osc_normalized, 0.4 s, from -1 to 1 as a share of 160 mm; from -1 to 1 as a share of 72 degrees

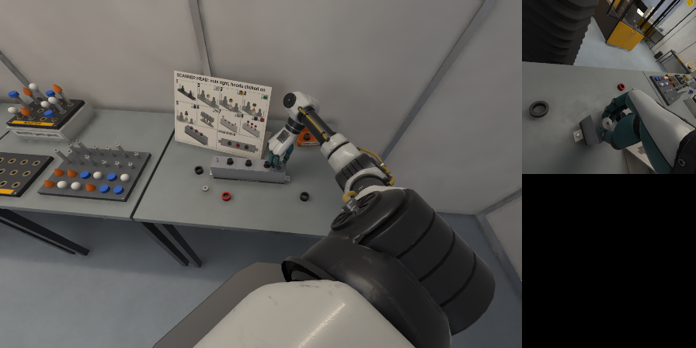R 392 -453 913, -1 -1 -100, 8 100 -1, 17, tips 15 30 124, 24 62 125, 6 63 125, -10 40 61, -21 40 55. Base. Head -41 53. Camera 49 -54 1539, 45 -40 -80, -66 -75 0

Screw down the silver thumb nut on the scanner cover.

[-0.006, -0.002, 0.002, -0.002, -0.006, -0.534, 0.95, 0.000, 0.010, -0.008, -0.004, -0.007, -0.006, 0.003, -0.007, -0.003, 0.001, 0.002, -0.019, -0.004, 0.005, -0.017, 0.000, 0.000, 0.001, 0.000, 0.000]
